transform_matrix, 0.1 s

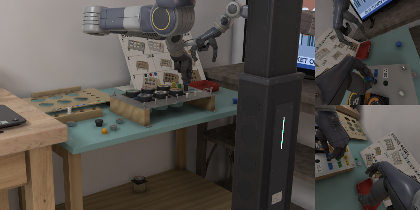R 452 -269 173, 0 0 -100, 79 62 0, 62, tips 15 8 124, 24 85 125, 6 85 125, -10 40 66, -21 39 60. L 391 -115 109, 0 -6 -100, -53 85 -5, 5, tips 15 -33 124, 24 -53 125, 6 -54 126, -10 -43 55, -22 -42 51. Base. Camera -924 1022 500, 77 -58 -27, -60 -80 1
right matrix: -0.618 0.786 0.002 0.452 0.786 0.618 -0.001 -0.269 -0.002 0.001 -1.000 0.173; gripper: 0.062; thumb: 0.015 0.008 0.124; index: 0.024 0.085 0.125; middle: 0.006 0.085 0.125; ring: -0.010 0.040 0.066; little: -0.021 0.039 0.060
left matrix: -0.847 -0.531 -0.002 0.391 -0.530 0.846 -0.058 -0.115 0.032 -0.048 -0.998 0.109; gripper: 0.005; thumb: 0.015 -0.033 0.124; index: 0.024 -0.053 0.125; middle: 0.006 -0.054 0.126; ring: -0.010 -0.043 0.055; little: -0.022 -0.042 0.051
base: 0.000 0.000 0.000

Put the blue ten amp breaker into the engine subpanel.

right matrix: -0.618 0.786 0.002 0.451 0.786 0.618 -0.001 -0.269 -0.002 0.001 -1.000 0.173; index: 0.024 0.086 0.125; ring: -0.010 0.041 0.065
left matrix: -0.848 -0.531 -0.001 0.391 -0.530 0.846 -0.058 -0.114 0.032 -0.048 -0.998 0.104; gripper: 0.000; thumb: 0.018 -0.043 0.121; index: 0.021 -0.045 0.122; middle: 0.006 -0.052 0.124; ring: -0.010 -0.044 0.055
